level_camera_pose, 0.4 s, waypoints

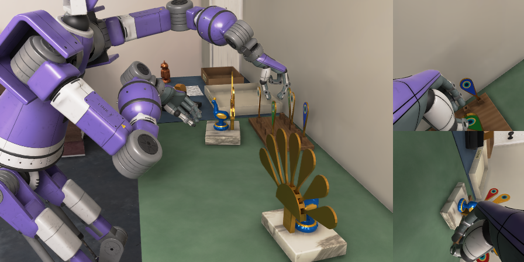R -22 442 1216, 68 64 -36, 34 16 93, 4, tips 15 37 124, 21 56 125, 4 56 125, -12 57 122. L 240 379 1282, 6 100 1, -99 6 -11, 21, tips 15 -28 124, 24 -65 125, 6 -65 125, -10 -40 66. Base. Camera 1371, -1 36 93, 100 2 0
R495610554568564464534516593004t500500500i500500500m500500500r500500500 L560595570506600501401506489021t500500500i500500500m500500500r500500500 B500500500

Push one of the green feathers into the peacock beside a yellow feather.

R495611554568564464534516593005i501500501m500501500 L560602571506600501401506489007t500493500i500510500m501508500 B499500500
